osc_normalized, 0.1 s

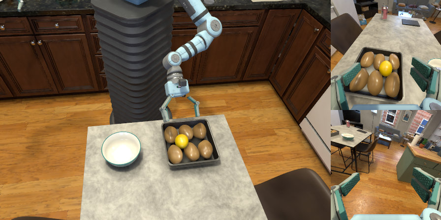R 432 -469 1131, 69 62 -38, 72 -63 27, 120. L 369 554 992, 52 63 -58, 80 -60 7, 117. Camera 879 813 1678, -55 -37 -75, -59 80 4

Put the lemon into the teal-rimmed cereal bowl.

[0.000, 0.000, 0.000, 0.000, 0.000, 0.000, -1.00, 0.014, 0.032, -0.089, -0.016, -0.022, -0.024, -0.35]
